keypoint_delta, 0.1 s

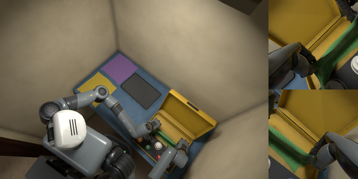R 309 1171 114, 0 100 1, 60 -1 80, 0, tips 18 31 122, 23 46 123, 6 43 122, -14 43 56. L 152 1183 239, 0 100 0, -79 0 -61, 0, tips 16 -41 122, 24 -56 125, 6 -56 124, -14 -43 57. Camera 1261, 0 91 42, 100 0 0

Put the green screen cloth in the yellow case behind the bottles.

R505508505500500501500500501t503530487i499484492m500489492r500500500 L503506504501500500501500500t506471485i499518492m500514493r500500500
